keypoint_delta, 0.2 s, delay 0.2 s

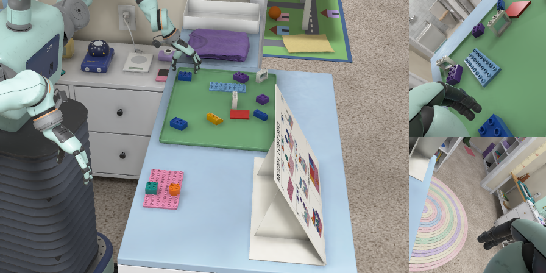R -274 932 1147, 0 100 0, 77 0 -64, 81, tips 13 -10 103, 18 89 104, 3 90 105. L -40 1160 2002, -4 100 0, -100 -4 8, 62, tips 12 -2 104, 18 -76 105, 3 -76 105. Base. Camera 1204, 2 59 81, 100 -3 0

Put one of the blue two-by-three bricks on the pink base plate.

R500500500t500500500 L500515501496499500504499499t500500500i500499500m500500500 B500500500
